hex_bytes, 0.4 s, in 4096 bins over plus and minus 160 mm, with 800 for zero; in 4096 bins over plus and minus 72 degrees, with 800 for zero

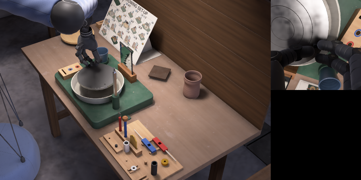R -236 1195 1593, 2 100 -1, -81 2 59, 3, tips 0 -14 159, 15 12 161, -15 9 159. Base. Camera 2106, 0 65 76, 100 0 0

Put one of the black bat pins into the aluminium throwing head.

7FB7FA82F800800800FFF800800800800800800800800800800800800
